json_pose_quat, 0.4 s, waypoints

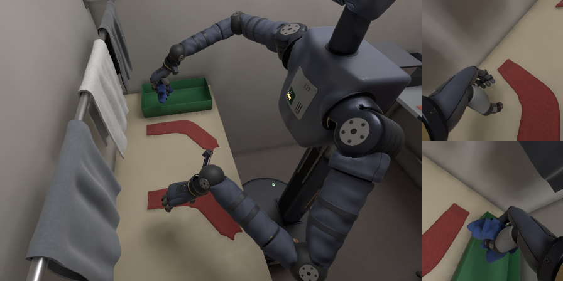R 583 -426 949, 1 0 -100, 100 0 1, 13, tips 14 23 124, 21 51 126, 6 51 127, -13 49 123, -28 88 110. L 515 150 914, 0 0 -100, -98 21 0, 52, tips 15 -13 124, 21 -80 125, 4 -80 125, -13 -81 122, -27 -82 109. Base. Camera 463 497 1636, -9 -64 -76, -99 14 0
{"right": {"position": [0.583, -0.426, 0.949], "rotation": [0.001, 0.706, 0.708, 0.004], "gripper": 0.013, "thumb": [0.014, 0.023, 0.124], "index": [0.021, 0.051, 0.126], "middle": [0.006, 0.051, 0.127], "ring": [-0.013, 0.049, 0.123], "little": [-0.028, 0.088, 0.110]}, "left": {"position": [0.515, 0.150, 0.914], "rotation": [0.001, 0.629, -0.778, 0.002], "gripper": 0.052, "thumb": [0.015, -0.013, 0.124], "index": [0.021, -0.080, 0.125], "middle": [0.004, -0.080, 0.125], "ring": [-0.013, -0.081, 0.122], "little": [-0.027, -0.082, 0.109]}, "base": [0.000, 0.000, 0.000]}

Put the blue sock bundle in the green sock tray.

{"right": {"position": [0.601, -0.493, 0.939], "rotation": [-0.002, 0.687, 0.726, 0.002], "gripper": 0.000, "thumb": [0.019, 0.064, 0.108], "index": [0.019, 0.030, 0.115], "middle": [0.005, 0.037, 0.119], "ring": [-0.013, 0.048, 0.121], "little": [-0.027, 0.089, 0.110]}, "left": {"position": [0.516, 0.150, 0.914], "rotation": [0.001, 0.632, -0.775, 0.002], "thumb": [0.015, -0.014, 0.124], "index": [0.021, -0.081, 0.125]}, "base": [0.000, 0.000, -0.001]}
